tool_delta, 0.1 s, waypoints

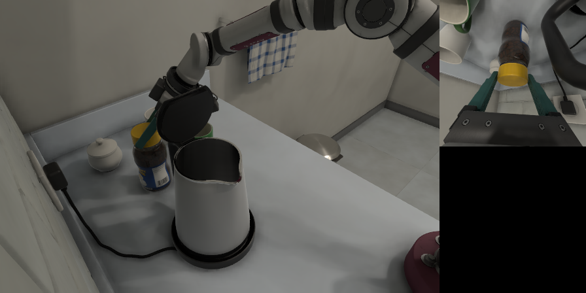R -183 376 532, -62 78 4, -6 0 -100, 65. Camera 535, -2 62 78, 100 4 0

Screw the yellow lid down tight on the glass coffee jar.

R505500503509502512490
